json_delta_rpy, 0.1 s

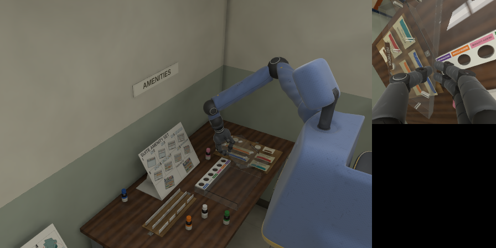R 647 -517 119, -19 -31 -93, 50 79 -36, 0, tips 0 -14 177, 15 8 177, -15 8 177. Base. Camera -96 1083 1365, 47 -72 -52, -84 -55 0

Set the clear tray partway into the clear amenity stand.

{"arm": {"position": {"x": -3.7, "y": 11.2, "z": 0.1}, "rotation": {"roll": -0.1, "pitch": -0.1, "yaw": -4.1}, "thumb": {"thumb_x": 0.0, "thumb_y": 1.5, "thumb_z": -0.3}}}
